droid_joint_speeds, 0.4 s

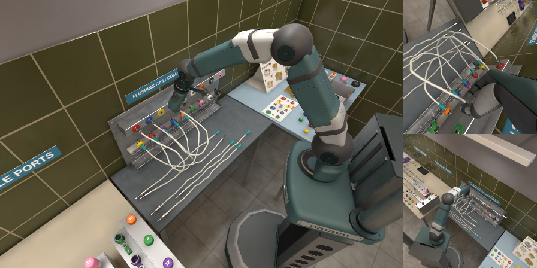R joints 14 32 93 34 -79, 624 -173 321, 3 -62 -79, 54 67 -50, 7, tips 15 31 125, 15 62 126, 6 43 74. Torso joints 790. Base. Camera 335 516 983, 18 -63 -75, -96 -28 1

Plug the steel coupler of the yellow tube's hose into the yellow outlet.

[0.17, -0.22, 0.55, -0.54, 0.49, 0.93, 0.000, 0.000, 0.000, 0.000, 0.000, 0.000, 0.000, 0.000, 0.000, 0.000, 0.000, 0.000, 0.000]
